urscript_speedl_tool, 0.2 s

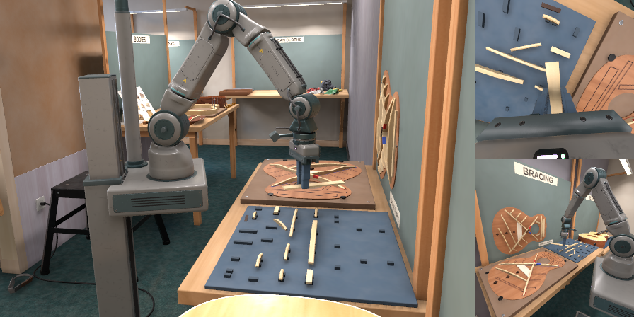R 181 380 1223, -1 100 1, -25 -1 97, 23. Base. Camera 482, -1 24 97, 100 3 0

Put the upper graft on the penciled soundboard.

speedl(in_tool([-0.051, 0.222, 0.005, 0.00, 0.00, 0.67]), a=5)
rq_move(213)
set_base([0.000, 0.000, 0.00])
